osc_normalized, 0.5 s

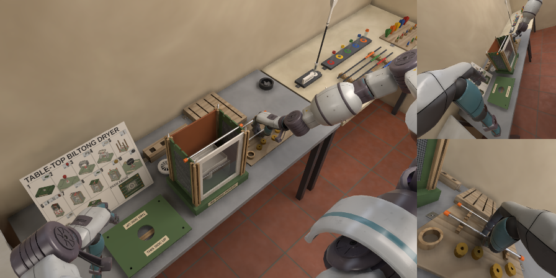R 709 -337 4, 27 0 -96, 96 1 27, 2, tips 21 47 152, 30 70 154, 6 70 154. L 458 519 427, 0 0 -100, -71 71 0, 119, tips 22 14 152, 30 -130 154, 6 -130 154. Base. Camera 11 572 1241, 50 -43 -75, -65 -76 0

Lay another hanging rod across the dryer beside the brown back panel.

[0.000, -0.001, 0.503, 0.000, 0.000, 0.000, 1.00, 0.000, 0.000, 0.000, 0.000, 0.000, 0.000, 0.000, 0.000, 0.000, 0.000, 0.000, 0.000, 0.000, 0.000, 0.000, -1.00, 0.000, 0.000, 0.000, 0.000, 0.000, 0.000, 0.000, 0.000, 0.000, 0.000, 0.000, 0.000]
